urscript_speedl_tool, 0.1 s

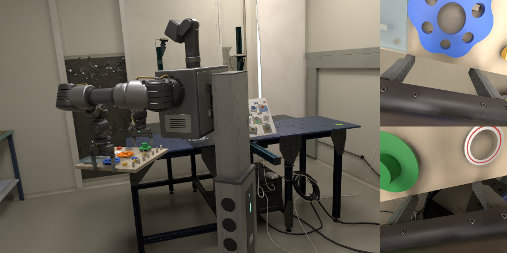R -313 477 1765, 1 100 2, -92 1 38, 101. L -455 479 1423, -1 100 -2, 92 0 -38, 102. Base. Camera 574, -1 20 98, 100 7 0

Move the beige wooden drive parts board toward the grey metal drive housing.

speedl(in_tool([0.000, 0.000, 0.000, 0.00, 0.00, 0.00]), a=5) # right
rq_move(20) # right
speedl(in_tool([0.000, 0.000, 0.000, 0.00, 0.00, 0.00]), a=5) # left
rq_move(20) # left
set_base([0.040, 0.000, -0.10])
